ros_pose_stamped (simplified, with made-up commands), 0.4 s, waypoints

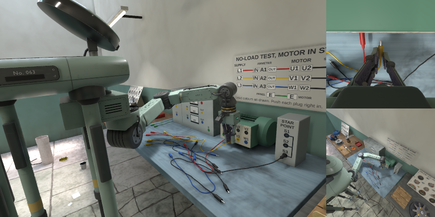R 701 -134 73, 10 0 -100, 1 -100 0, 11. Base. Camera 39 -646 437, 49 84 -23, 85 -51 -8
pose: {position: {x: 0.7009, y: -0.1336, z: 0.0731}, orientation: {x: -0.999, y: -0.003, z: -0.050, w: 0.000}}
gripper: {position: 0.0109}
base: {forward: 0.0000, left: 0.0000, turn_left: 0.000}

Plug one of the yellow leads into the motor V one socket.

pose: {position: {x: 0.7065, y: -0.1334, z: 0.0694}, orientation: {x: -0.998, y: -0.004, z: -0.063, w: 0.000}}
gripper: {position: 0.0000}
